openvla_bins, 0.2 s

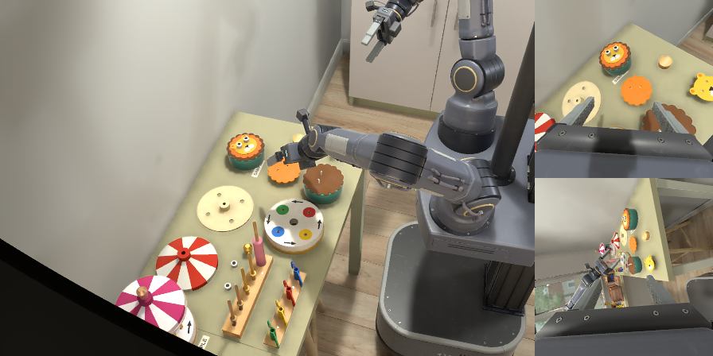R 300 -381 1746, -57 81 -16, 30 38 87, 80. L 61 -52 1603, -37 18 91, 91 -15 39, 105. Camera 1336, -8 -64 -76

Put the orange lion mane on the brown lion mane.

128 127 128 128 128 128 185 123 127 157 115 140 108 243
